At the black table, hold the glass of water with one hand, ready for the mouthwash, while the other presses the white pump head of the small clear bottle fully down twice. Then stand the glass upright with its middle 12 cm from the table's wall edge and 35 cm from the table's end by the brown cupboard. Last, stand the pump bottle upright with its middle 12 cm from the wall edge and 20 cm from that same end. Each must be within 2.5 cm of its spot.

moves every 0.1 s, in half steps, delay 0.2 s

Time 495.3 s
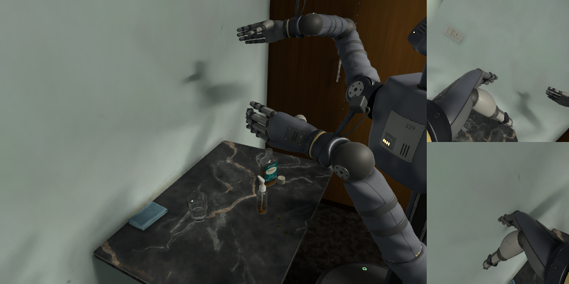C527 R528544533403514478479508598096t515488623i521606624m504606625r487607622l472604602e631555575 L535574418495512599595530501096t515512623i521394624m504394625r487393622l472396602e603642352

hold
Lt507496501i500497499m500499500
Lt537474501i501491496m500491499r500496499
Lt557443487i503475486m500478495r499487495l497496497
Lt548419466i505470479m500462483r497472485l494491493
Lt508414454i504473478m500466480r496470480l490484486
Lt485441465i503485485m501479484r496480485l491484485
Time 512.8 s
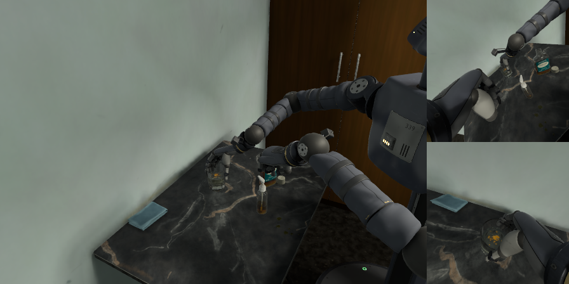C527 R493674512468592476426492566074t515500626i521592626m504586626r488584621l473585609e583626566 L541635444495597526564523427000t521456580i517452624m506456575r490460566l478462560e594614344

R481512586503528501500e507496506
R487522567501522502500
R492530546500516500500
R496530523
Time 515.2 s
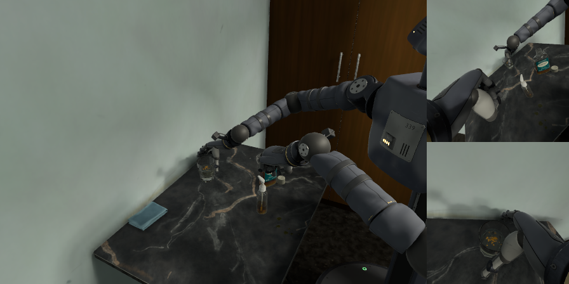C527 R487674535463592485445491583096t515481620i521612621m504612623r488613619l472606601e585624568 L541635444495597526564523427000t521456580i517452624m506456575r490460566l478461560e594614344

R543466456499468498500t500499498i500494502m500496501r500498501
R546482453497464497500t500501500i500499500m500499500l499501499
R546486453497464497500t500501501
R544486453499464496500m500501500
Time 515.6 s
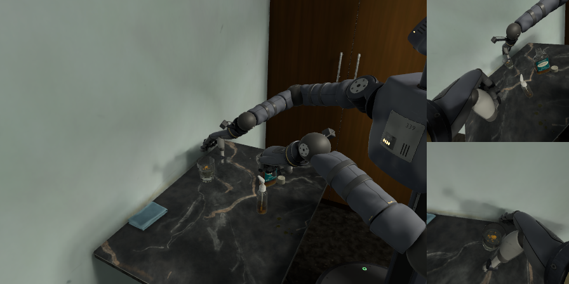C527 R496665526469592477428493569096t515483620i521607623m504608624r488610620l473604602e590618574 L541635444495597526564523427000t521456580i517452624m506456575r490460566l478462560e594614344

R544486453499464498500l500501499
R544486453497464499500t500501500l500502499
R544486453497464497500
R542486454499464496500
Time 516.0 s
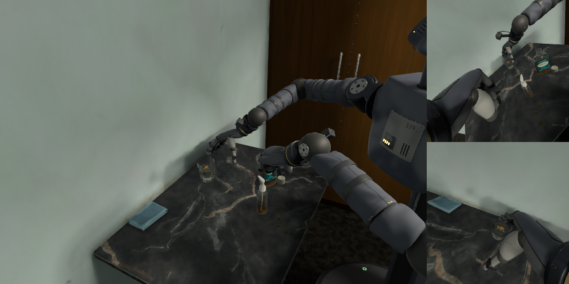C527 R505663517476592470414494551096t515484622i521609623m504609624r488610620l473602604e595613578 L541635444495597526564523427000t521456580i517452624m506456575r490460566l478462560e594614344

R542486454499464496500l499503498
R542486454497464497500l499503498
R542484452497464499500l499503498
R544484451497464499500
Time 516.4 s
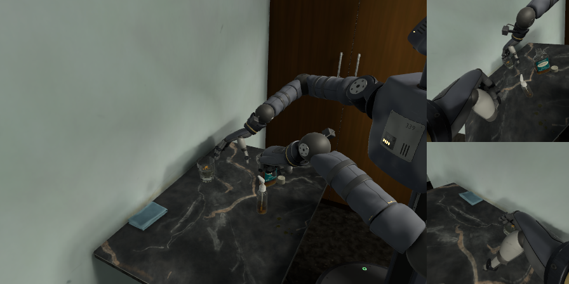C527 R514660507487592464404497526096t515485621i521609622m504609624r488610620l473604602e598609580 L541635444495597526564523427000t521456580i517452624m506456575r490460566l478462560e594614344

R544486451499464496500l499504498
R544486451499464496500
R544486451497464499500
R542486454497466499500l500499500
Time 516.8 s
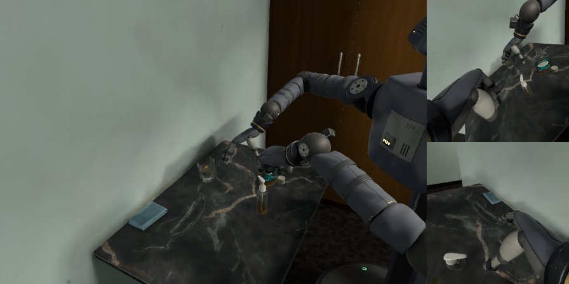C527 R524657497499592461400499500096t515485621i521609622m504609624r488610620l472607600e598607580 L541635444495597526564523427000t521456580i517452624m506456575r490460566l478462560e594614344

R539488457499470496500
R531490465499476496500
R522492474499482498500e493500498
R512496487500490500500e496494500
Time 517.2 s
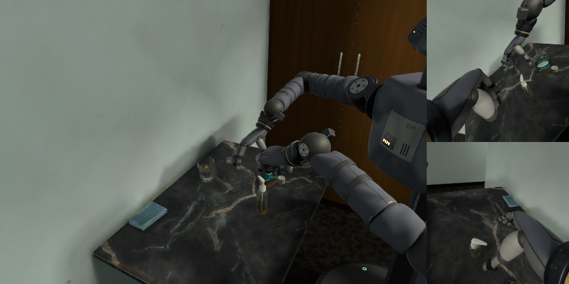C527 R533654487509592461403500477096t515485621i521609622m504609624r488610620l472607600e597608579 L541635444495597526564523427000t521456580i517452624m506456575r490460566l478462560e594614344

hold
hold
R500500500
R499502498t500502501i500497501m500497501r500496502l500498502
